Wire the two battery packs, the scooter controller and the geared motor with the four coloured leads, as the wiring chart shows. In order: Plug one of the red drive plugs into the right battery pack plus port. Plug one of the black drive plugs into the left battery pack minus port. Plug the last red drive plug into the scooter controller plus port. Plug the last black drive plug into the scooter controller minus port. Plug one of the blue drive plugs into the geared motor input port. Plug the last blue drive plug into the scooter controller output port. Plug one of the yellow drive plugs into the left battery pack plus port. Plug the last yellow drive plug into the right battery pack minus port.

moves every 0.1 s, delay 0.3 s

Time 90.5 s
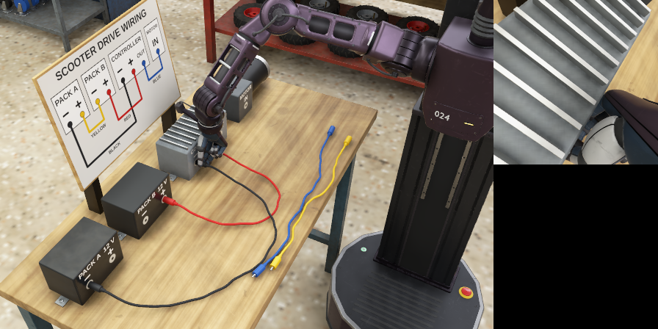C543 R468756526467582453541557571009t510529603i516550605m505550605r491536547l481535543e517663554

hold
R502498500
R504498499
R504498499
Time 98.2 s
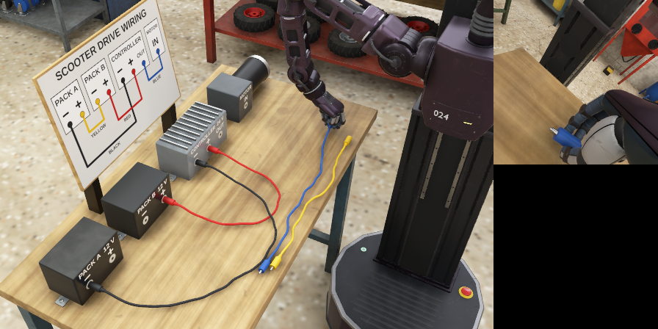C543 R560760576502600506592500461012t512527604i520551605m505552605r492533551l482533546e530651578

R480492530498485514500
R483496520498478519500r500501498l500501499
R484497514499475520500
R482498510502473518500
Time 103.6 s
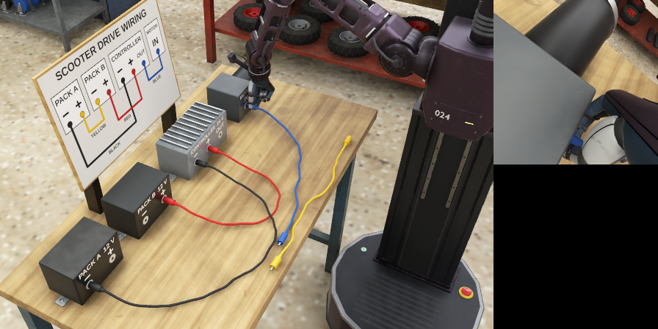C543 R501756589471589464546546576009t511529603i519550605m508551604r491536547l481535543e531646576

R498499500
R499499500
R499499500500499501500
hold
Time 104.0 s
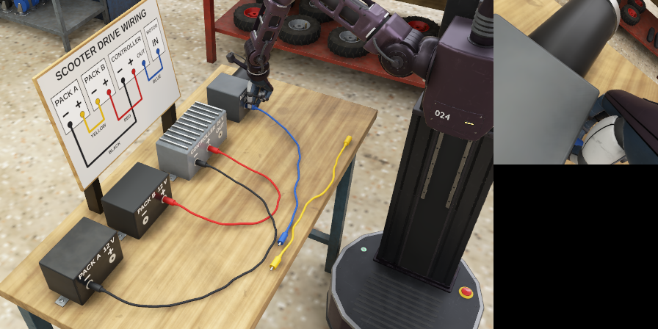C543 R501756589471589464546546576009t510529603i518551605m506551605r491536547l482535542e531647576

hold
R501499498
R504498497
R504498497
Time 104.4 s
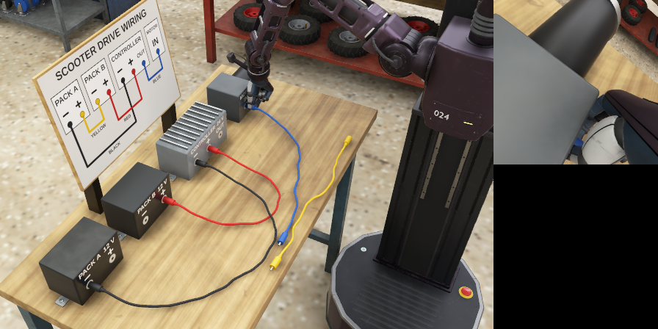C543 R501756589470588464546546576009t510529603i518550605m505551605r491536547l482535542e531646576

Rt505530484i499482492m499485492
Rt501511496i500494498m499495498
R503499498t499499500i499501500m499501500
Rt499497500i499503500m499503500
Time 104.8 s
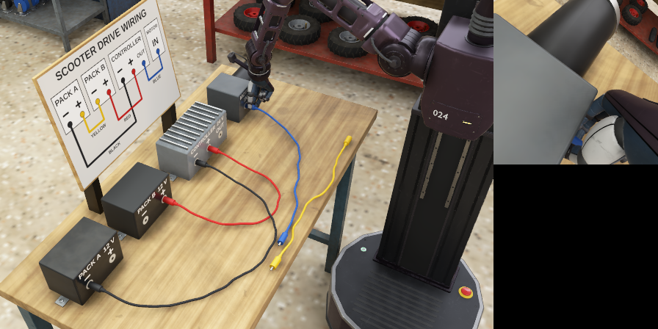C543 R501756589470588464545546576009t511529603i518551605m506551605r491536547l482535542e531646575

Rt499495500i499504500m500504500
Rt500494500i500505499m500506500r500498502l500499503
Ri501504499m499504500r500499503
Rt501497501i502502500m499501500r500498505l500498505
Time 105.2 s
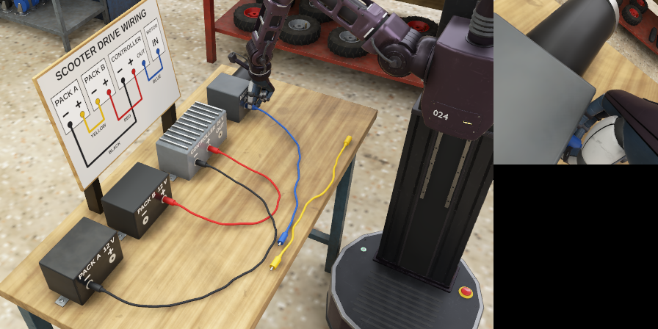C543 R502756589470588464545547576015t511526604i518553606m506554605r491536547l482535542e531645575

Rr500499503l500499502
R502499498r500500502
R504498497r500500502l500500501
hold
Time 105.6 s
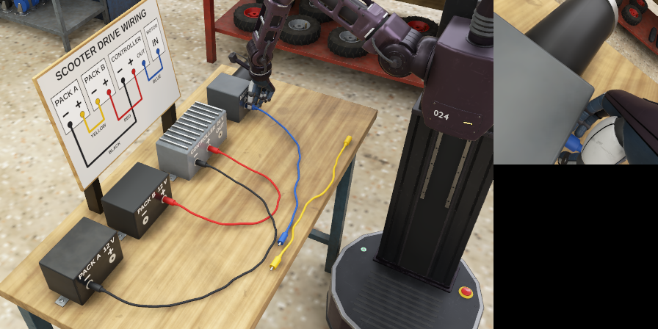C543 R502756589470588464545546576025t512521604i519558605m505558605r492534551l482533546e531645575

hold
R501500499r500500502l501500501
Rl501500501
Rl501500501
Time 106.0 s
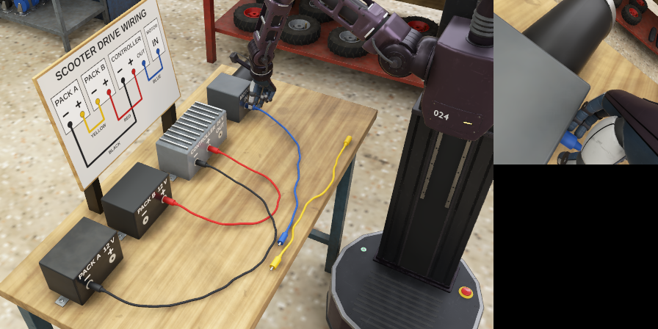C543 R503755588470588464545547576024t512521605i520558606m505557605r492534553l481533548e531645575

R503493498t501499500i500501500m500501501l500500501
R507482496l500500501
R511468490500502499500m500501500l500500501
R515457482499505499500
R517453472499508498500
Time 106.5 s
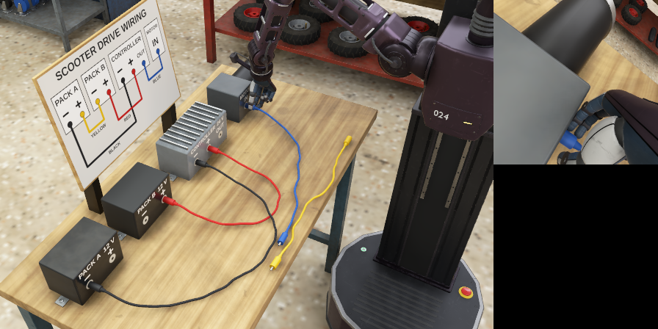C543 R503755588470588464545547576025t512521605i520558606m505558605r492534555l482533549e532644574

R517456464498510498500
R516467464498510498500
R514478469498508498500
R510488479
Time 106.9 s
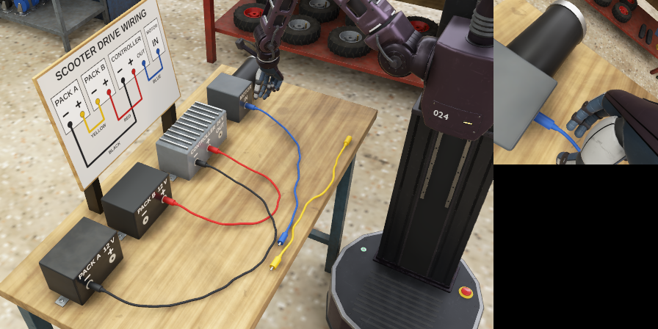C543 R508739582469588465550546573026t513520605i520558606m505559605r492534555l482533550e540630570

R505495489
R502499496499500500500
hold
hold
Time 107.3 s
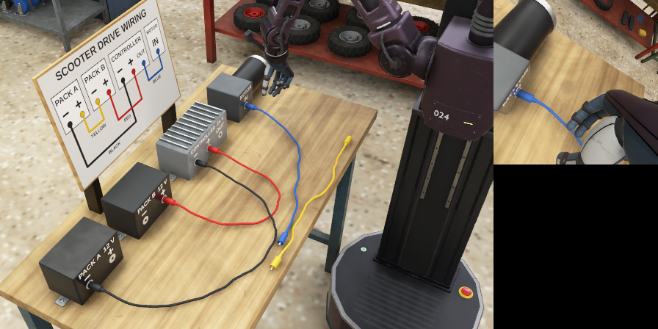C543 R514729570467589467559546566026t513520605i520558606m505559605r492534555l482533550e546621563

B501503505
B502513518
B503527537
B504538553
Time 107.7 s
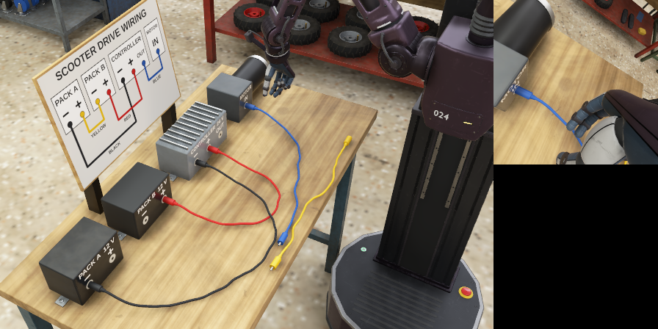C543 R514729569467588467559547565026t513520605i520558606m505559605r492534555l482533550e547621563

B504543560
B504542559
B504537551
B503525535
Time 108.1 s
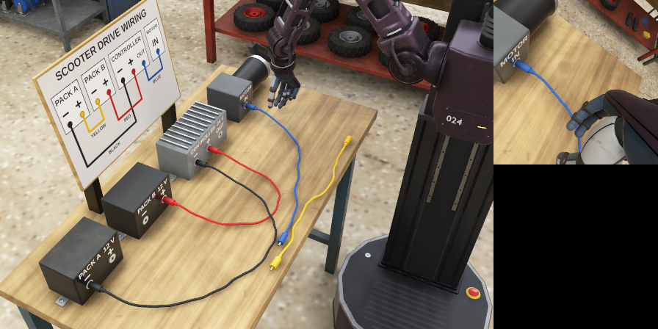C543 R519729552470588463553547571026t513520605i520558606m505559605r492534555l482533550e553620549

B501512517
hold
hold
hold
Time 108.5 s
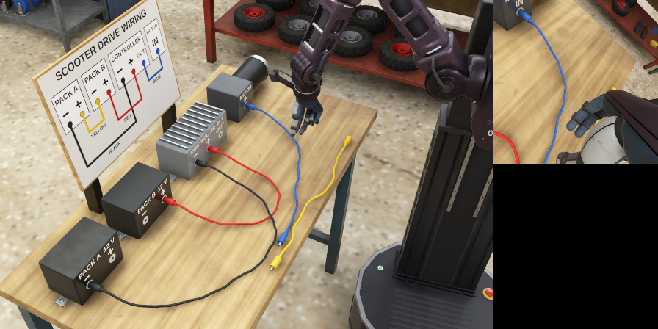C543 R530729528475588460543547577026t513520605i520558606m505559605r492534555l482533550e563621528

hold
R503498498
hold
hold
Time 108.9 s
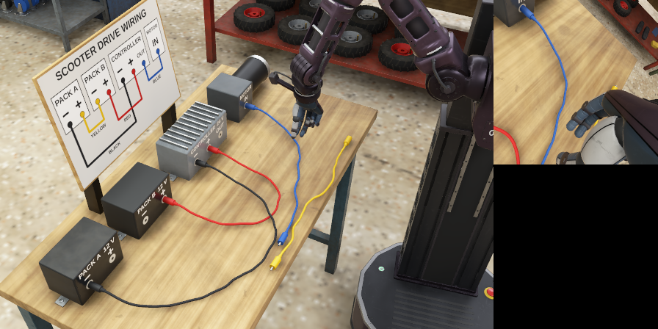C543 R530730526476588459542547578026t513520605i520558606m505559605r492534555l482533550e564621528

hold
hold
hold
R501500498500499500500
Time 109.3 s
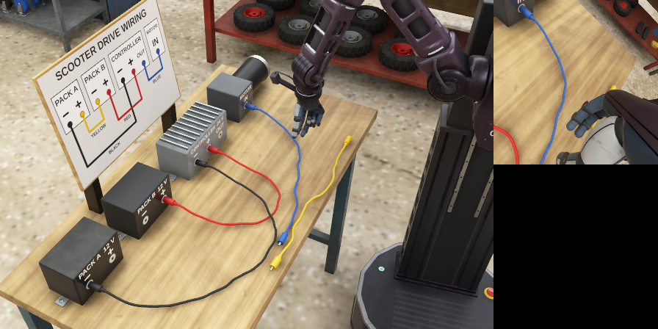C543 R531729526476588460541547578026t513520605i520558606m505559605r492534555l482533550e564621528

R501501495502495499500
R501502488504487497500e495503493
R501503480507477496500e492505490
R500504472509467495500e489507485
R498506466512460495500e487509480
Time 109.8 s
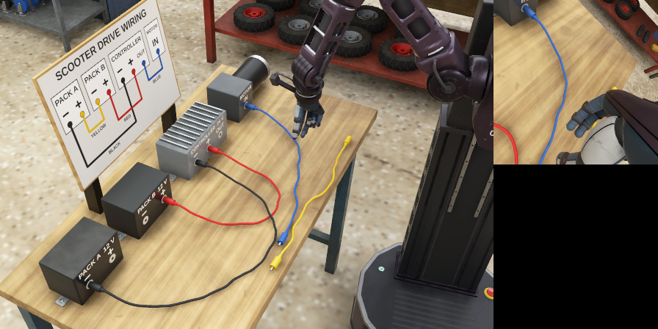C543 R531730525479589460538545581026t513520605i520558606m505559605r492534555l482533550e564621527

R494506460513455497500e486512477
R491506456513453500500e486514477
R488504450512452504500e486514477
R487503445510453507500e487516478
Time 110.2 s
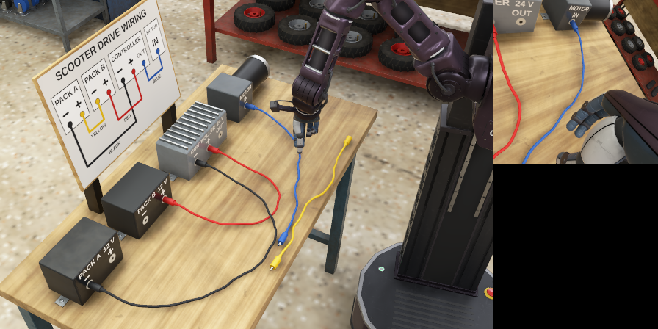C543 R531732513503595469498531595026t513520605i520558606m505559605r492534555l482533550e560623521

R487501441507456510500e488515479
R490499443504462511500e490515483
R493496448501469511500e492513487
R496496458499477510500e494510491
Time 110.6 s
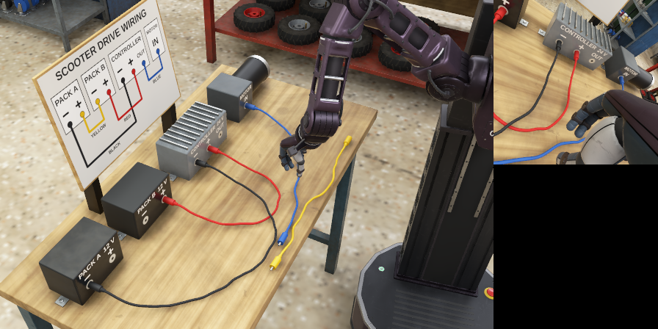C543 R526734494511599491437514577026t513520605i520558606m505559605r492534555l482533550e555629511

R498496470498485507500e496507494
R499497485498493504500e497505499
hold
hold
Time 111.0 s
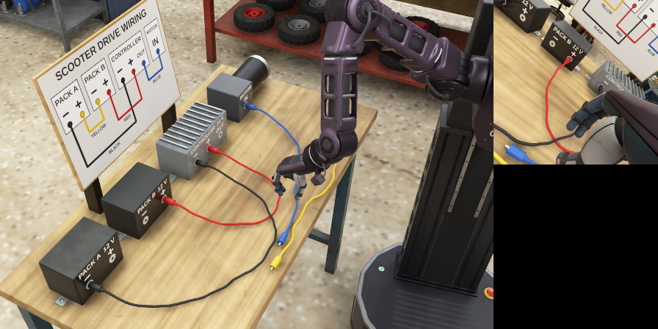C543 R523733476500600496412502548026t513520605i520558606m505559605r492534555l482533550e552634505

R502500501500500500500
hold
R501500500
R501505500e500505500
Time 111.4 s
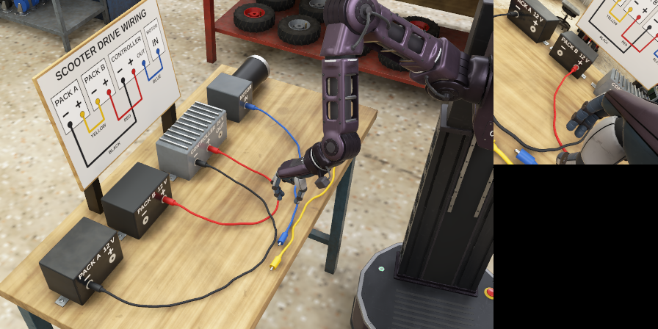C543 R522732472497600494410500543026t513520605i520558606m505559605r492534555l482533550e551635504

R501513500e500514500
R501521500e499522500
R500525500e498525500
R501525500e498525499
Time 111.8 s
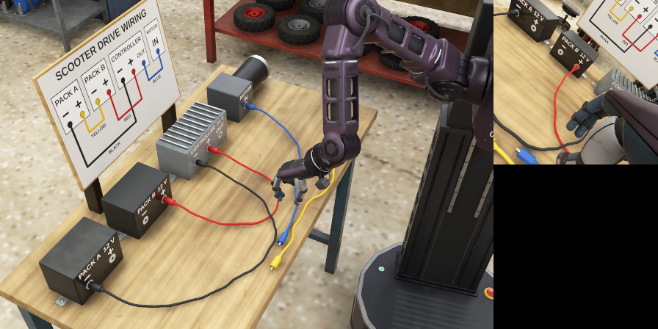C543 R523734472497600494409500542026t513520605i520558606m505559605r492534555l482533550e551635504

R501521500e500522500
R501513500e502516502
hold
hold
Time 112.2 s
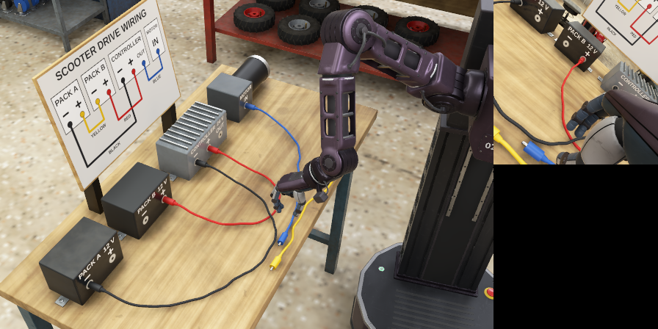C543 R523744472498600495409500542026t513520605i520559606m505559605r492534555l482533550e550645504

hold
hold
hold
R500507499t500504500i500497500m500497500e492511503
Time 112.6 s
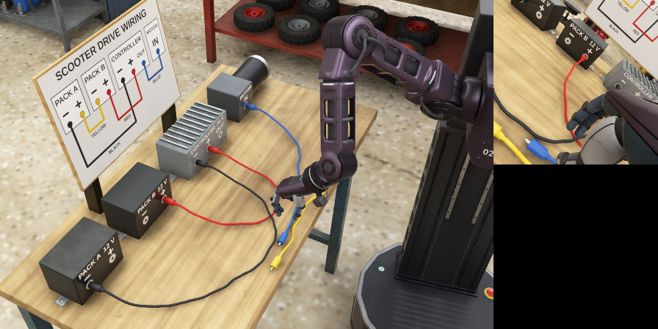C543 R523746472497600494409500542026t513520605i520559606m505559605r492534555l482533550e551649504

R499516497t500510498i500495499m500496499e486521504
R499524497t500503500i500497500m500497500e484525499
R499527498t501511497i499494498m500495498r500500499l500500499
R500526499t500497501i500500501m500500501r500499500l501500500
R501523499
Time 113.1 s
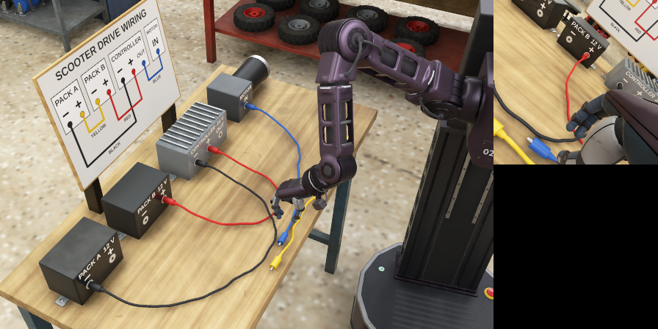C543 R522749471497600495409500543021t513523604i520556605m505556605r492534555l482533550e548652505

R501517500i501503501m500502501r500500501l500500501
R501512500t500494500i500504500m500504500
R501507500t500496500m500503500
R501504500t500495500i500505500m500504500
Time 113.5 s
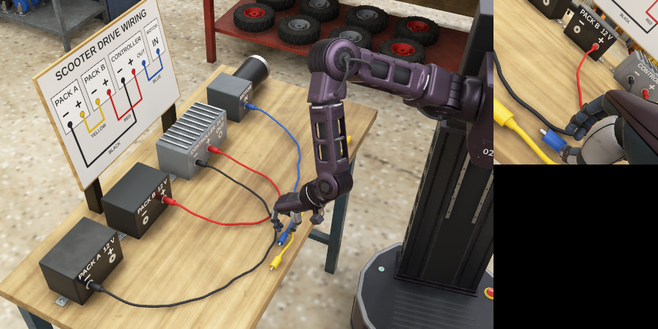C543 R522759471498600495409500542016t513526604i520554606m505555605r492534555l482533550e544661502

Rt500495500i500504500m500504500
R500503501t500492500i500505500m500505500
R499503501t500490501m500504500
Rt500490501i500503500
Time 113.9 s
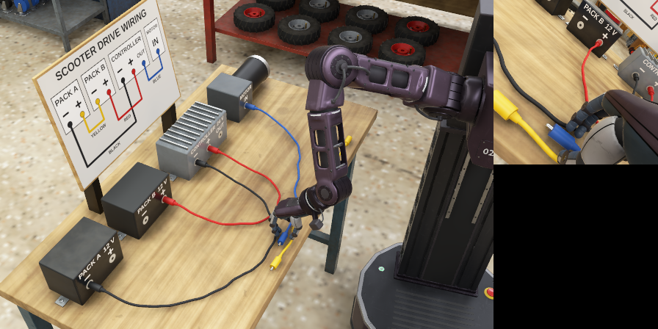C543 R522763471497600494409500542024t513522604i520558606m505558605r492534556l482533550e543664501

R500502500t499490501
R501502500t500495501i500499500m500498500
R502501500t500507499i500494499m500495499r500500499l500500499
R503501499t500502501i500495500m500495500r500500499l501500500
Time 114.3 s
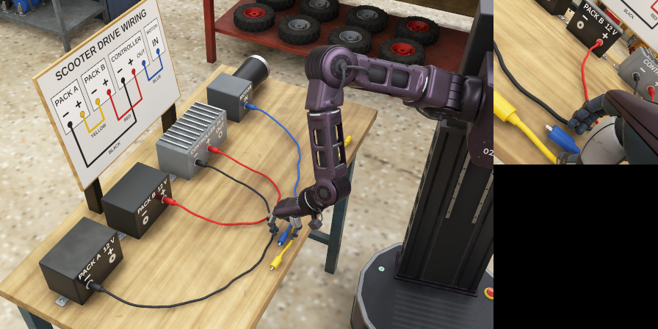C543 R521763471497600494409500542031t513519604i520562606m505563605r492534556l482533550e543664501

R503501499t500503501i500495500m500495500r500499500
R502502500t501511498i499494499m500495499r500500499l500500499
R500503498t500500501i500499500m500498500r500500501l500499500
R499504497t500499500l500500501
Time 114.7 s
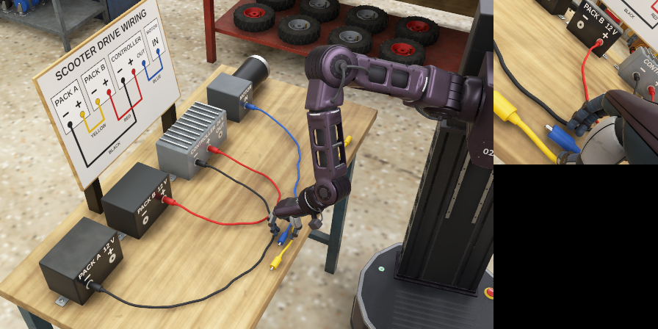C543 R521763471498600494409500542026t513521604i520559605m505559605r492534555l482533550e543664501

R498504497m500501501r500500501l500500501
hold
Rt503498501
Rt504499501
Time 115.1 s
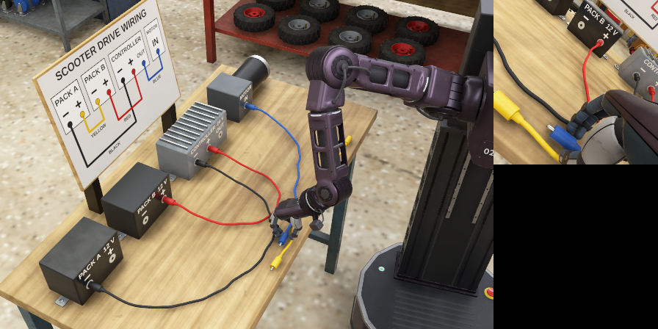C543 R522763470498600494409500542021t511523604i520556605m505556605r492534556l482532550e543664500

Rt505498502
R500502499
R501500500t506498501
R501500499t504502500i500498500m500498500
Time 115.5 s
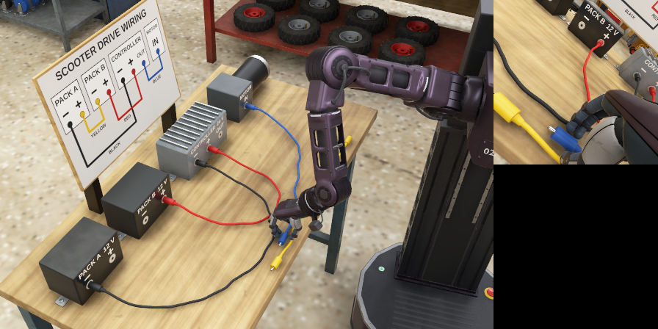C543 R521763470498600494409500542022t510522604i520557605m505557605r492534556l482533550e543664500

R499500498t503508498i500496499m500495499r500500498l500500498
R498500497t501504499i500499499m500499499r500500499l500500499
Rt501508498i500497499m500498499r500500499
R501501500t500499500i500500501r500500501
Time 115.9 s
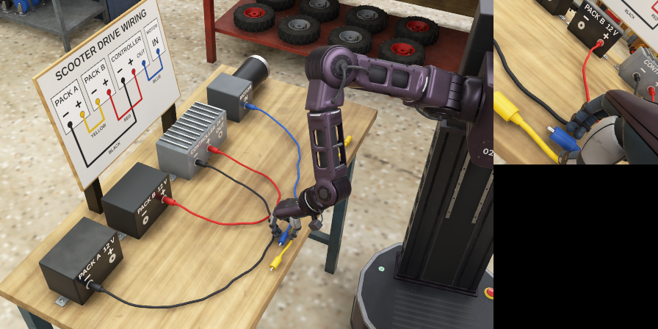C543 R521763470498600494409500542021t512523605i520556605m505556605r492534556l482533550e543664501

R501502500t501503499i500498500m500497499r500500499
R501502500t501507498i499496499m500495499r500500497l501500498
R501503500t501508498
hold
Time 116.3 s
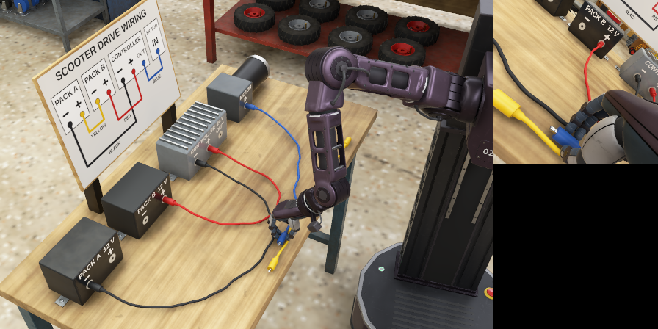C543 R521763469497600494409500542014t513528603i520554605m505554604r492534555l482533549e543664500

Rr500500498l501500498
Rt501505499r500500498
Rt501504499i500498499m500497499r500500498l500500498
Rt501502500i500499500r500500498l500500498
Rt500501500m500499500r500501499l500501499
R501501500
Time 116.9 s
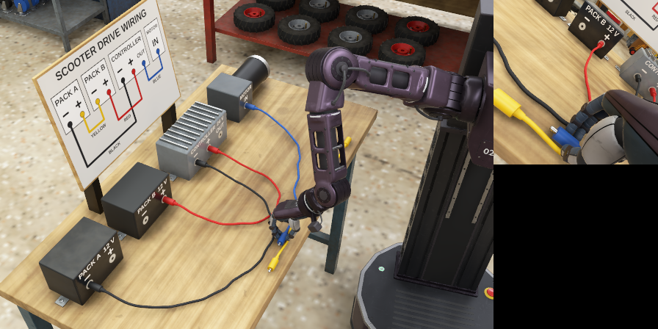C543 R521763469497600494409500542012t513529603i519553605m505552605r492533551l483533546e543664500

R501500500t500502500m500498500r500501501l500501501
Rt501507498i500496499m500495498r500501500l500501500
R502500500t501508498i500495499r499501499l500501499
R502498501t501509498m499494498
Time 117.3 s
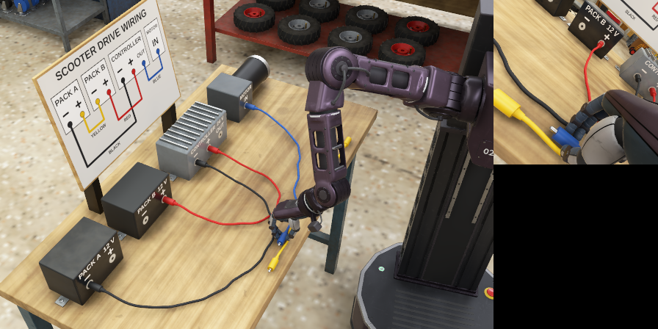C543 R521763469497600494409500542012t513528603i519553605m505553605r492534549l482534545e543664500

R502495503r500501498l500500498
R502493509t501509497
R503494516t501510497i499495499m500494498l500500499
R503496525r500501499
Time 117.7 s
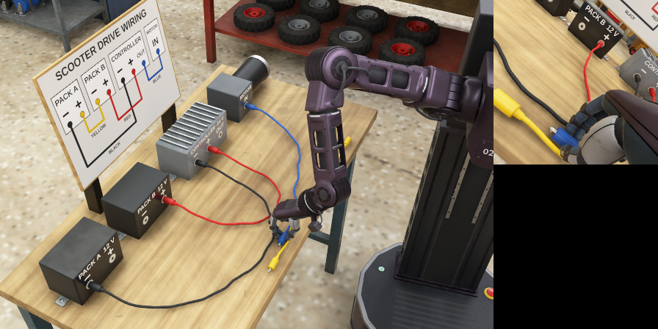C543 R521763469498600494409500542011t513529604i520552605m505552605r491535549l482535544e543664500

R504499530
R505502530e501495517
R505504527
R503505519
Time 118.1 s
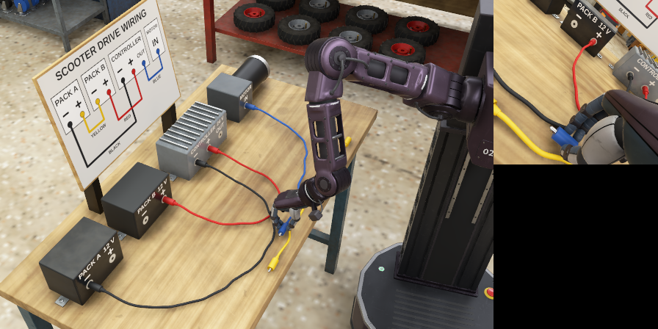C543 R522761477498600494409500542010t513529604i520552605m505551605r492536547l482535543e543662506

R502506511t501508498i500496499m500496499
R501504505t500503499i500499499m500499499
Rt500499500i500501500m500501500
Rt499497500i500503500m500503500
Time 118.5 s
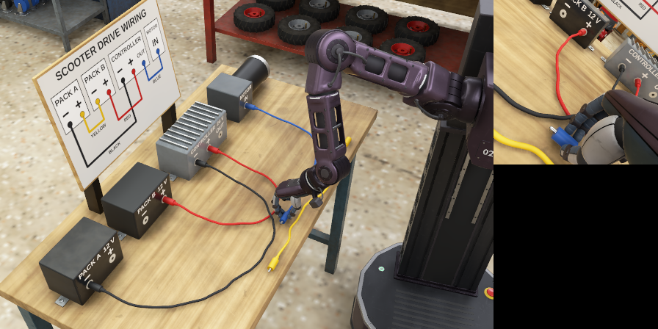C543 R523762486498600494409500542010t513529604i520552605m505551605r492536547l482535543e543660512

Rt499495500i500505500m500505500
hold
Rm500503500r500499501l500500501
Rt500498500r500500503l500499503
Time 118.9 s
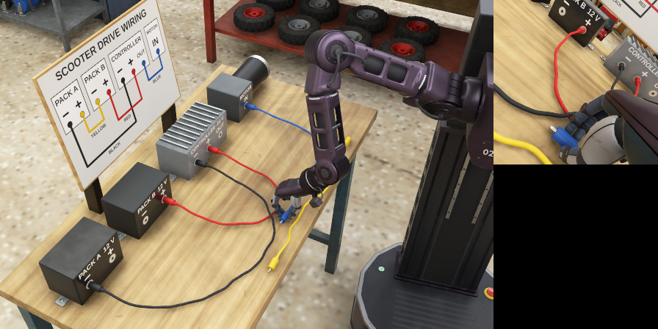C543 R523763487498600494409500542015t513526604i520554605m506553605r492536547l482535543e543661512

Rr500499504
R501501500t500498500r500497504l501499504
R501502500r500498504l500500503
Rr500499504
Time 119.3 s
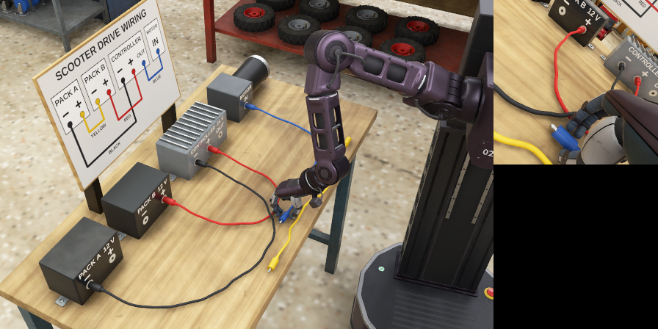C543 R523763487498600494409500542022t513523604i520557605m506557605r492536549l481534545e543661512

R501501500
Rm500501500l501499502
hold
hold
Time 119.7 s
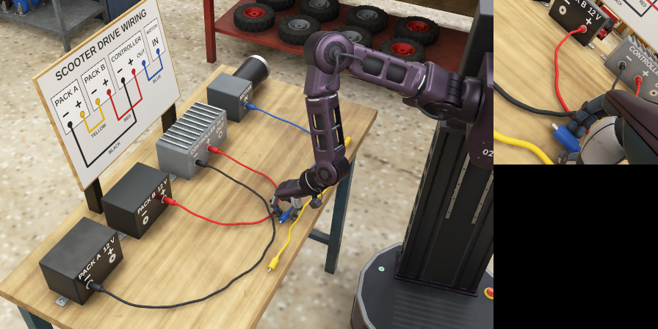C543 R523764487497600494409500542024t513521604i520557605m506557605r492534554l481534548e543662512

hold
Rm500501501
R501500501
Rm499501501
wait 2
R500500498t500502500i500499500m500499500
R500500497t501506499i500497499m500497499r500500499l500500499
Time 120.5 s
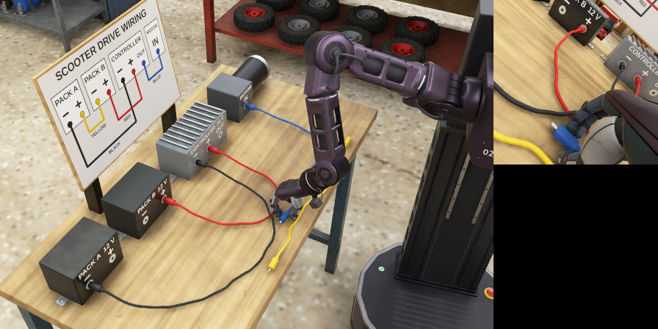C543 R523764487497600494409500542024t513521604i520557605m505557605r492534555l482533550e543662512

Rt501511498i499495499m500495499r500500497l500500498
Rt501510498i499495499m500495499
Rt500508498i499496499m500496499l501500498
R500498500i500495499m500496499r500500498l501500498
R500490502r500500498
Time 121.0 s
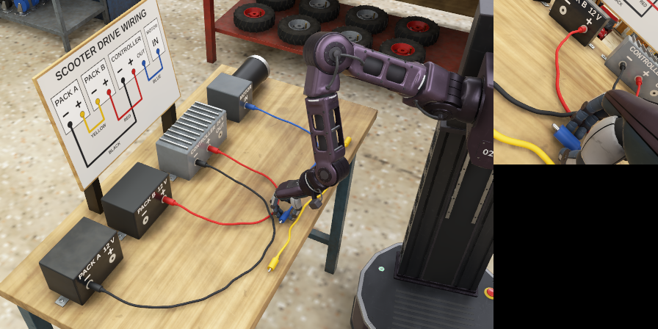C543 R523764487498600495409500542016t513526603i520555604m505555604r492534554l482533549e542662512

R499480506500501500500t501507498i500495499r500500498l500500498
R497473515498508501500r500500498l500500498
R495472524496516501500t501508498i499495499m500496499r500500498
R493475532495523502500r500501498l500501498
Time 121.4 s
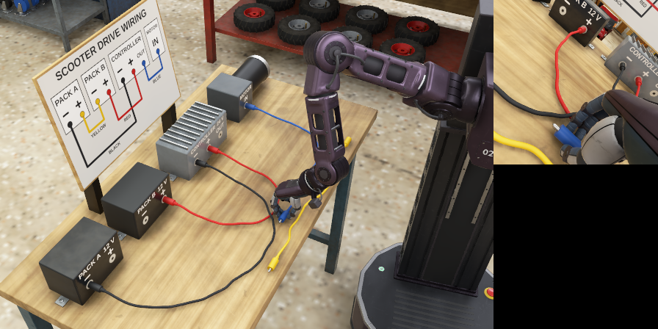C543 R522763487498600494410500543013t513528603i520554605m505552604r492534551l483533547e543661512

R492480537494528502500e514480516
R491486539493530501500e512485516
R490489539492530500500e510489517
R490492539492529500500t501509498i500494499r499501499l500501499
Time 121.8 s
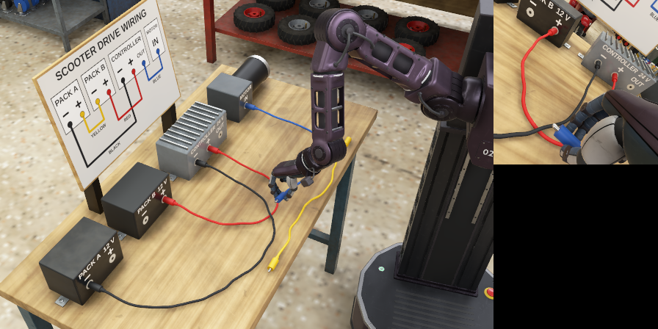C543 R520752496495599490419501559012t513528603i520553605m505552605r492534549l482533544e549650518

R490495540492530500500
R489498539491529499500
R488499539490529498500t501510497i499494498m500494498r500501499
R488501538490529497500
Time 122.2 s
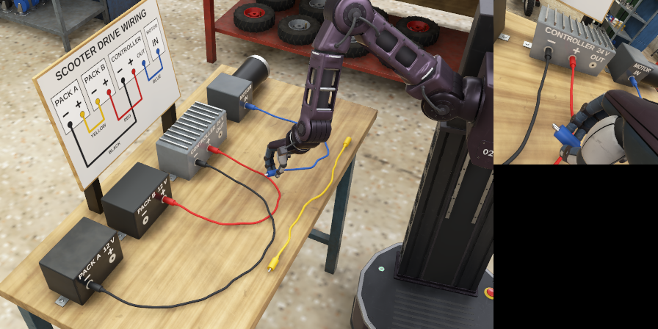C543 R516747511488598482450510586012t513528604i520553605m505552605r492535548l482534543e554645526

R488504538490529497500
R488507537489528497500
R487509535489528496500
R487512532489527496500
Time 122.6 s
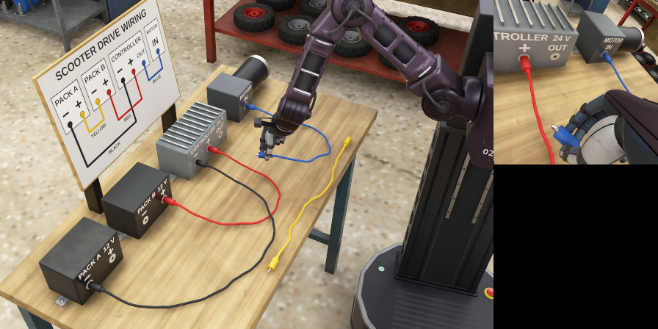C543 R510747527482595475489524597012t513528604i520552605m505552605r492536547l482535543e555646534

R487514527489525496500
R489515519492518497500
R491513511495511498500
R495509505498505499500
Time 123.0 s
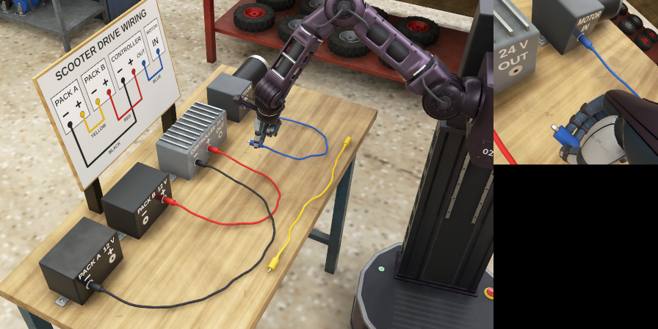C543 R505751541476592468527538588012t513528604i520552605m505551605r492536547l482535543e554653545

hold
hold
hold
hold
